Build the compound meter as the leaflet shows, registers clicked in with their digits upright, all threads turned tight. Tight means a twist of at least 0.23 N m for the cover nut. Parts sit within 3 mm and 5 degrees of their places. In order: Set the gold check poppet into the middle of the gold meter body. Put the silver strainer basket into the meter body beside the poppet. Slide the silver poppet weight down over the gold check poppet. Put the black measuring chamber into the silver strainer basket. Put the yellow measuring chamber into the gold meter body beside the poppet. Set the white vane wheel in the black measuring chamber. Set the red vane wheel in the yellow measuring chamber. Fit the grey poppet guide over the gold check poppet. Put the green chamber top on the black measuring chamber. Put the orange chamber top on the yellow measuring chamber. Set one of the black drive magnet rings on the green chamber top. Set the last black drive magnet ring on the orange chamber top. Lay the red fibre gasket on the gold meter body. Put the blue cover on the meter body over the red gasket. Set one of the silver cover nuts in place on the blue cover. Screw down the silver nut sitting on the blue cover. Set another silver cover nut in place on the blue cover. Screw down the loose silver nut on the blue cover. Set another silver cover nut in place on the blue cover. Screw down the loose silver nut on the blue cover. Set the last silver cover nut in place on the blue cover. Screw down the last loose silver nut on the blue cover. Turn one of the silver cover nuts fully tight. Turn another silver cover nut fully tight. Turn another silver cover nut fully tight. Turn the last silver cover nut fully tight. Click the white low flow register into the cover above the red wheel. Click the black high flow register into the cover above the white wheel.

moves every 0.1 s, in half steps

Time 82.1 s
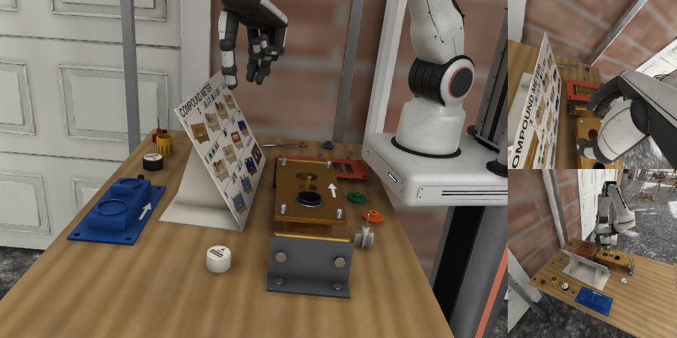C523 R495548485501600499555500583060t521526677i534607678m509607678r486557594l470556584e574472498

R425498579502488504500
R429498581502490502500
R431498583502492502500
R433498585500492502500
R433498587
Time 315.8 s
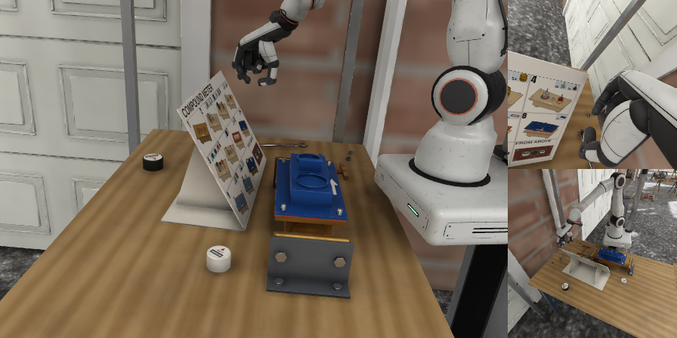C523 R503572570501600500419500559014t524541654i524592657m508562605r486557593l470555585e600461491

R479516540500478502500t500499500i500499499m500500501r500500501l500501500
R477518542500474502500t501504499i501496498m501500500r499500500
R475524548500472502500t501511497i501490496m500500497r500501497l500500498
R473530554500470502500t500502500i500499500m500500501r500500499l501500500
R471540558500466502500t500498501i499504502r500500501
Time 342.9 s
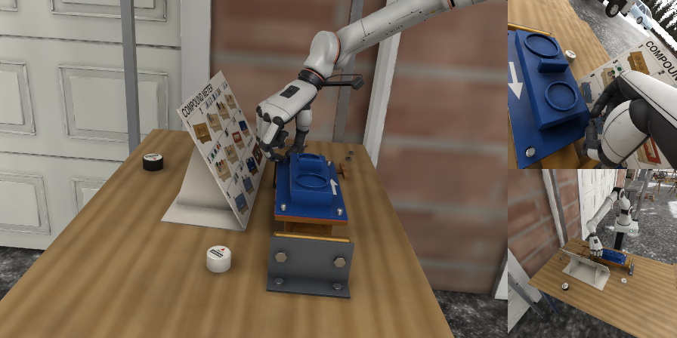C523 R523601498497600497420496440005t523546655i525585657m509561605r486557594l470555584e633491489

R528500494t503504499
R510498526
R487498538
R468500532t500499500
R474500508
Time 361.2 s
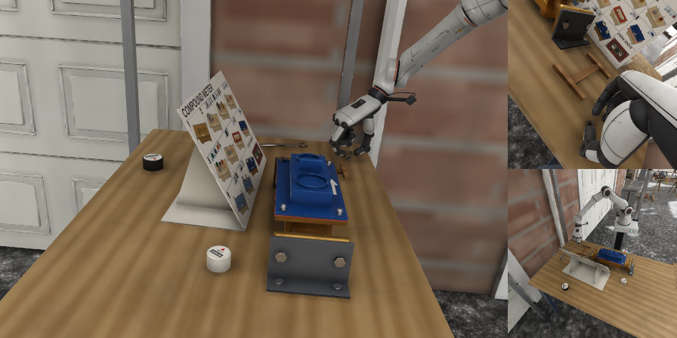C523 R581625576500600500405500470012t524543655i525591657m509561606r486557594l470555584e656496524

hold
hold
R500498496
hold
hold
R500498498
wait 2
R504502500500502500500
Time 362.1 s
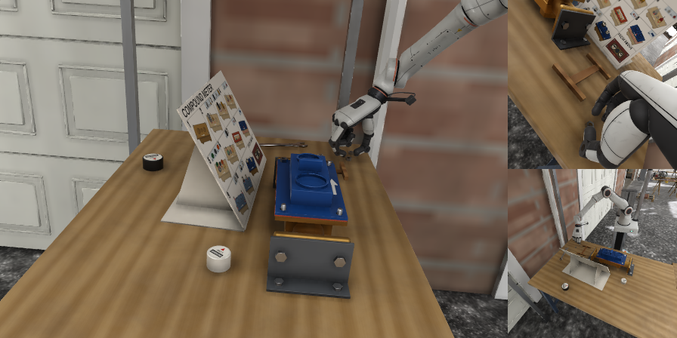C523 R581625576500600500405500470012t524543655i525591657m509561606r486557594l470555584e656496523

R504506500500504500500
R504508500
R502508498
R502510498
R500510498
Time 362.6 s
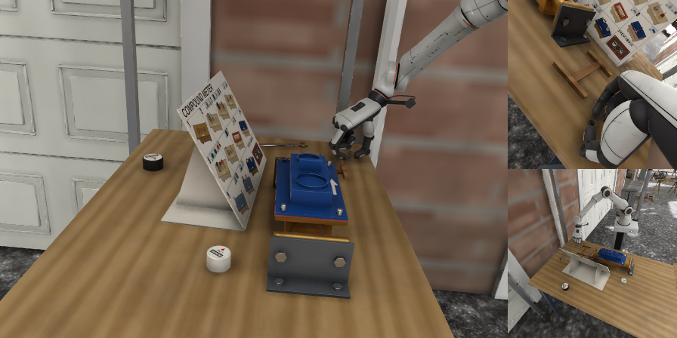C523 R581628576500600499404500471012t524543655i525591657m509561606r486557594l470555584e655497524

R500510500
R502508498
R502498498
hold
hold
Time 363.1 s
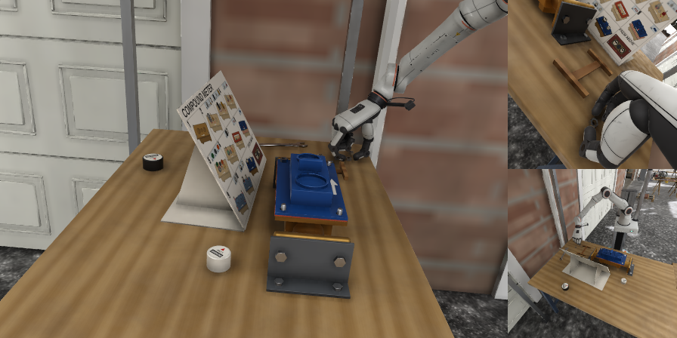C523 R581629576500600500404500471012t524543655i525591656m509561606r486557594l470555584e655498524

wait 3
Rt500503500
Rt500507500i500495500
R502498500
Rt500504500
R502498498i501495500
Rt500501500i501495500
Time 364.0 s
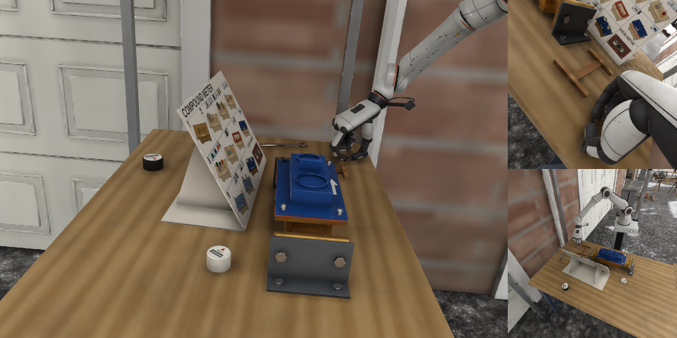C523 R581629576500600500404500471003t524549655i525586657m509561605r486557594l470555584e655498525

Rt500502500i501495500
Rt500499499i500500499
Rt501502498i500498498m500500498r499501498l500501498
Rt501504497i501496497m500499495r500500496l501500496
Rt501505498r500500496l501501496
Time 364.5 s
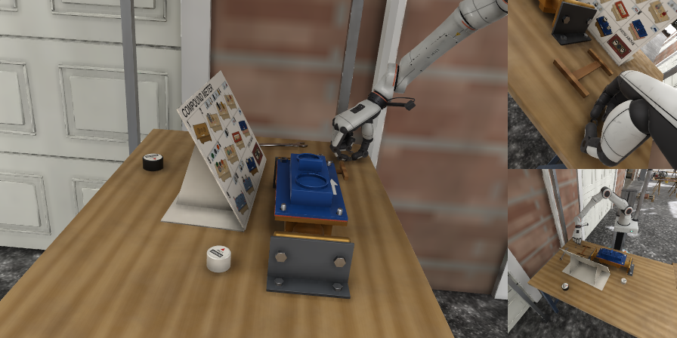C523 R581629576500600500404500471002t525549654i526583656m509561604r486557593l470556583e655498524

Rt500505499i500496499m500500495r500500496l501501496
Rm500500495r500500496l501501496
Rt500505498r500500496
Rt501506498i501495498m500500496r500501496l500501497
Ri501494498m500500496r500501496l500501497
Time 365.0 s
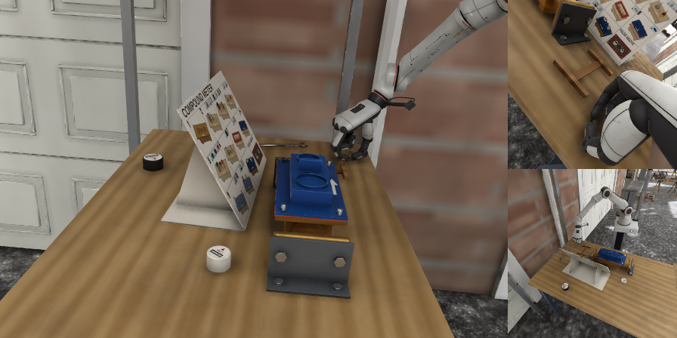C523 R581629576500600500404500471000t524550654i526583656m509561597r486557586l470557577e655498524

hold
Rm500501496r499501496l500501497
hold
R502498500
R502496500m500502498r500502498l500501499
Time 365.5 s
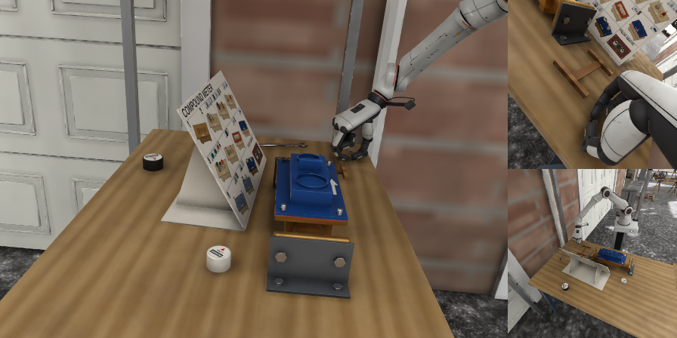C523 R581629576500600500404500471001t525550655i526582657m509562591r486558581l469559573e655498524

R502480498502502500500
R500458496502504502500
R498428490502508502500r499502499
R496408480500516500500
R487402462500522500500
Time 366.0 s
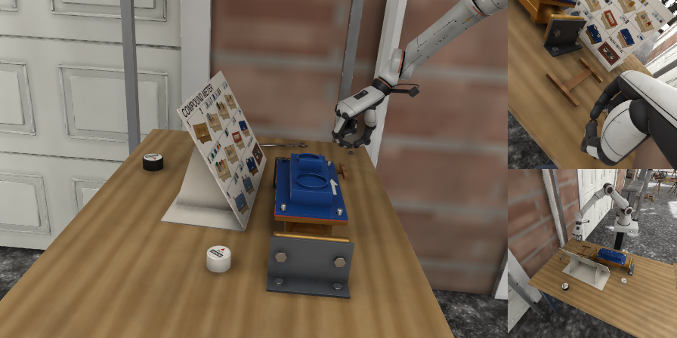C523 R581615574499600501402499478002t525550655i526582657m509564589r486561579l469560572e659488517

R481406444500526498500
R475420428500530498500
R471432416500532500500
R469448408500532500500
R467460408500532500500
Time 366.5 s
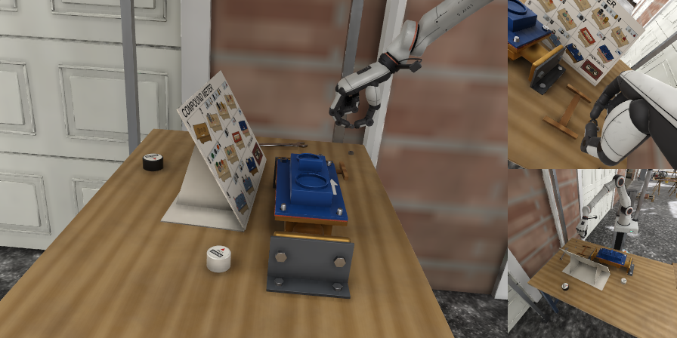C523 R574594555500600501400500507002t525550655i526582657m509564589r485561579l469560572e666471495

R469472412500530500500
R473480424500526500500
R477486434498522500500
R481490444498518500500
R483494454500514500500
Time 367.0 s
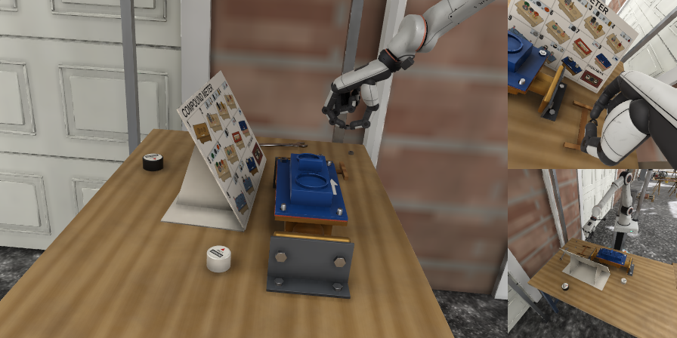C523 R566590535500600501405500531002t525550655i526582657m509564589r485561579l469560572e669465482

R485496458500514500500
R487494462500512500500
R487494464500510502500
R490498468500510502500
R490498470498510500500
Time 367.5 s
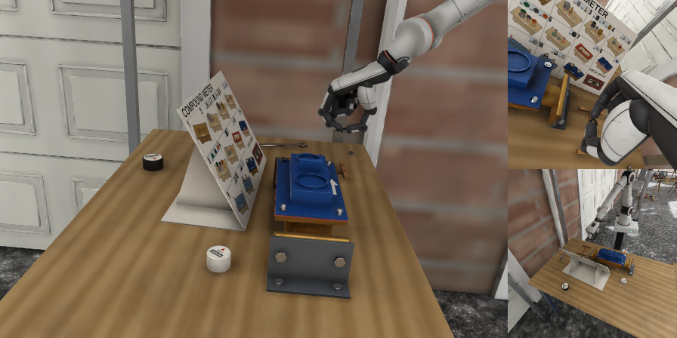C523 R562589525499600501409499541002t525550655i526582657m509564589r485561579l469560572e670464477

R490498470498510500500
R490498468500510500500
R490498466500510500500
R489498464500510500500
R487500458500512500500
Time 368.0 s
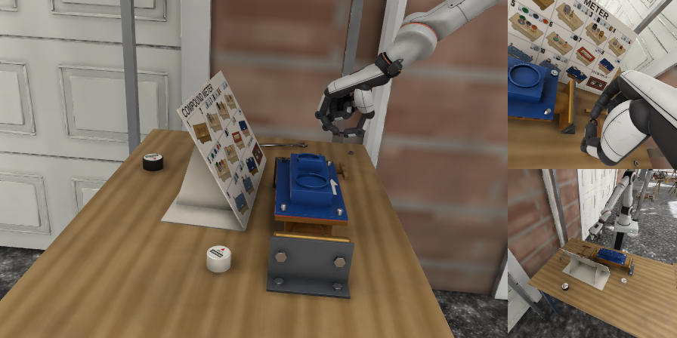C523 R559589516500600500413500549002t525550655i526582657m509564589r485561579l469560572e669464474

R483502450500512500500
R479510446500512500500
R479520442500514500500
R483528452500512500500
R490530472500508500500
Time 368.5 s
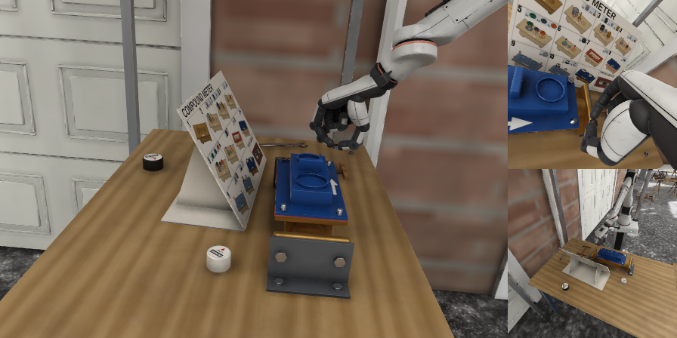C523 R554593502500600501420500559002t525550655i526582657m509564589r485561579l469560572e664466470

R498524490
hold
hold
R502498500500500502500
hold
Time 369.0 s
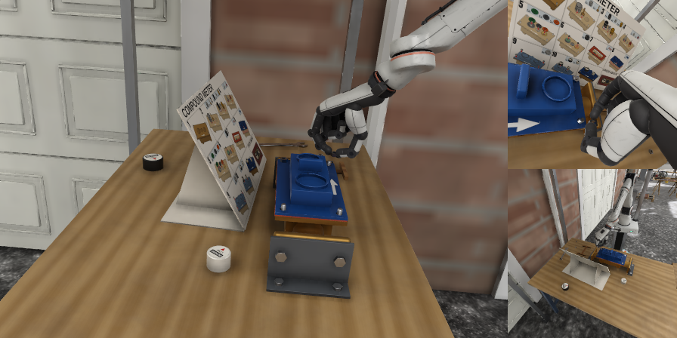C523 R553596500500600500420500561002t525550655i526582657m509564589r485561579l469560572e661467470

hold
R498498496
R496498492
R494498492
R494500492
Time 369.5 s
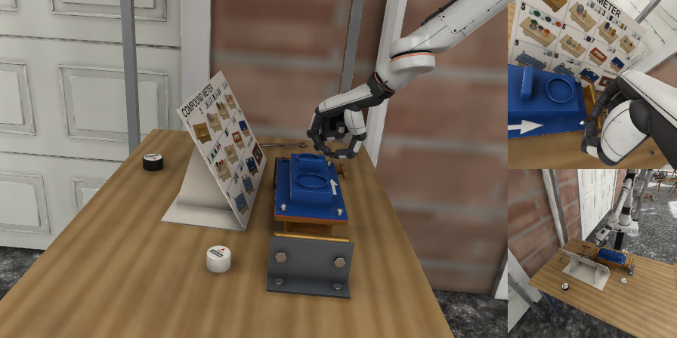C523 R552596499500600501420499561002t525550655i526582657m509564589r485561579l469560572e661467469

R494500492
R496500492
R496502492
R496504494
R498504496
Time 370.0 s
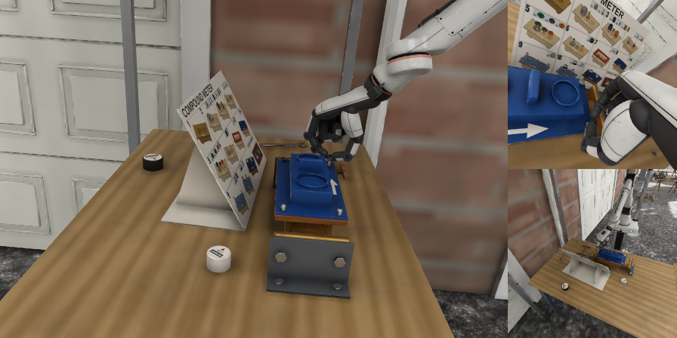C523 R550597497500600501420500561002t525550655i526582657m509564589r485561579l469560572e659468469

R502504500
R502504500
R502504502
R502502500
R502500500500502500500
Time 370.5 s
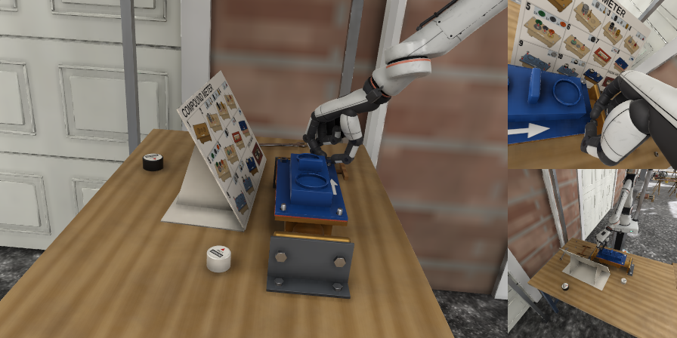C523 R550599497500600501420499561002t525550655i526582657m509564589r485561579l469560572e658468469

R502500500
R502498500
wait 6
R504498500
R504500500
hold
R504502500
hold
R502498500
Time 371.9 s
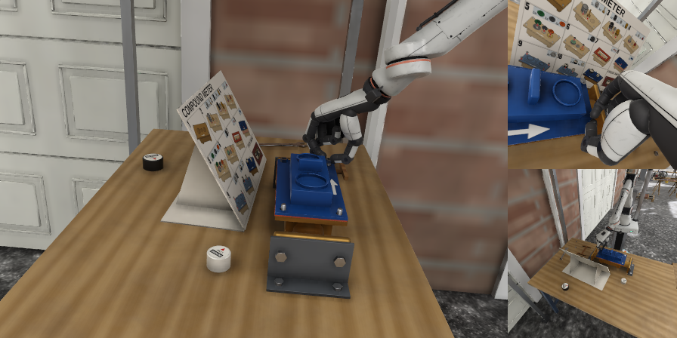C523 R550599497500600501421499561001t525551654i525583657m509564589r485561579l469560572e658468469

hold
hold
hold
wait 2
R504494500498500500500
R504490500
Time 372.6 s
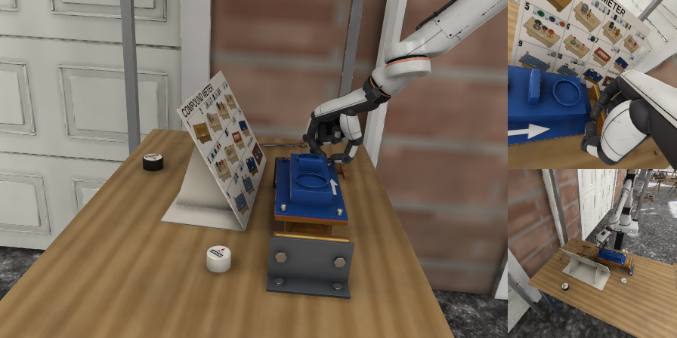C523 R550599497500600500421500561001t525551655i525583657m509564589r485561579l469560572e658468469

R502484500
R504482502t500504498i502493496
R514486514500498500500t500504499i501494498
R522496526
R518498520t499499502i499501503m499498516r500496515l501496512
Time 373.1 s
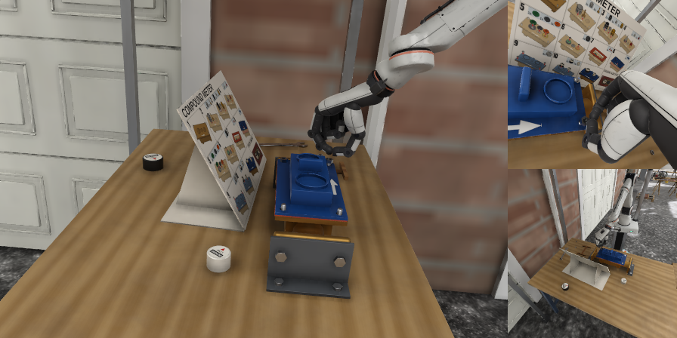C523 R553596501500600500420500561000t525556653i527576655m509564590r485561579l469559572e661467470

Rt499501502i500498502
Rt499502502
Rt500504500m500501504r500500503
R492498490t500502499i500498499
R482498476t500502498i500497498m500500497r500501497l501500498
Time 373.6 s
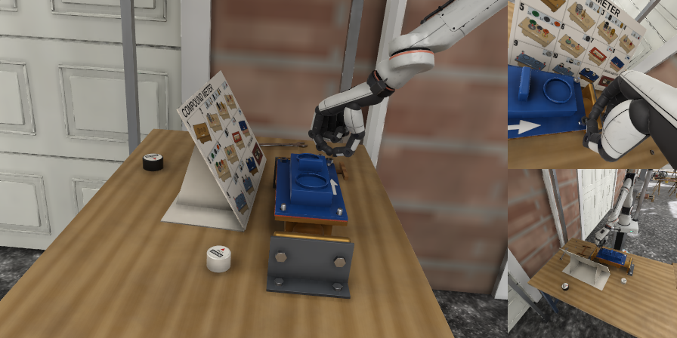C523 R552596500500600499420500561000t524558655i527576657m509562605r486557594l469555584e661467470

R490500488502502500500m500500496r500500496l501501496
R512500514m500500495r500500496
R518498522m500500496r500500496l500501497
Rm500500496r500501497l500501498
Rr500501497
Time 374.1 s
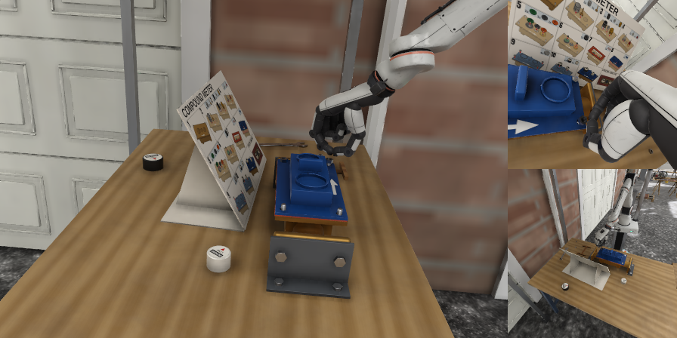C523 R553596501500600500421500561000t524557654i526575656m509562598r486558587l469557579e661467470

R502498500l501500499
hold
Rt501500500i500500499m500500501r500500501
Rt500494500i499506500m499500503r500500503l500500502
Rt500489501i499512501m499498505l500499506
Rt500489501i499512501m499498505r500500503
Rt500493500m500500503r500500503l501499504
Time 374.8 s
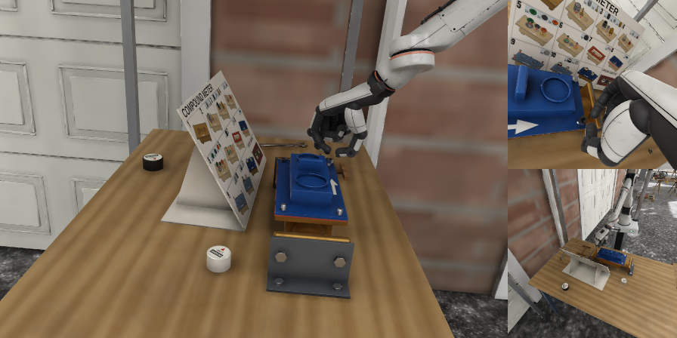C523 R553596501500600500421500561003t524548655i526585657m508560602r486558590l469556583e661467470

Rm500501503r500500503
hold
Rm500501502r500499502
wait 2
R496498492t500501500
R490498482
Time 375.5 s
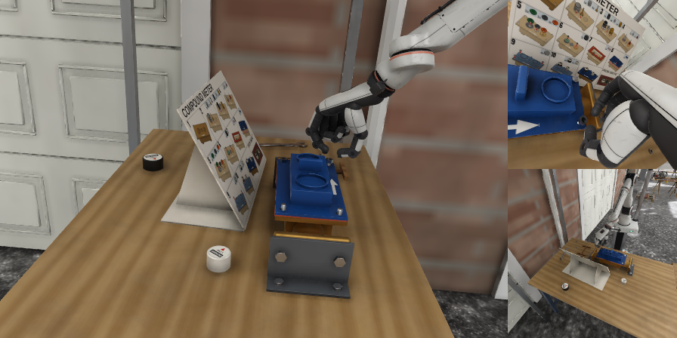C523 R553596501500600500421500561009t524545654i525589657m508562605r486557594l470556585e661467470

R490500482
hold
hold
hold
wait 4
R502500500
